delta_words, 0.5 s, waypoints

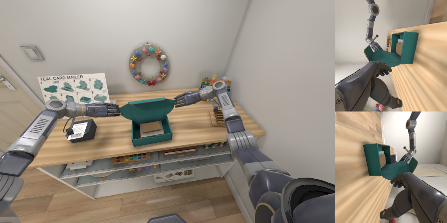R 96 468 593, -44 68 58, -85 -11 -52, 81, tips 15 -3 125, 21 96 125, 4 92 126, -12 97 122, -28 98 106. L -334 468 500, 15 69 71, -99 11 11, 83, tips 15 3 124, 21 -96 126, 4 -94 125, -12 -97 121, -28 -97 106. Base. Camera 1430, 0 67 74, 100 0 0

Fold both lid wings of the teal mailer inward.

R left 24 down 1 near 60 cw 3 open 5t500500500i500500500m500510499r500500500l500500500 L right 46 down 1 near 45 ccw 3 open 1t500500500i500499500m499495500r500500500l500499500 B500500500
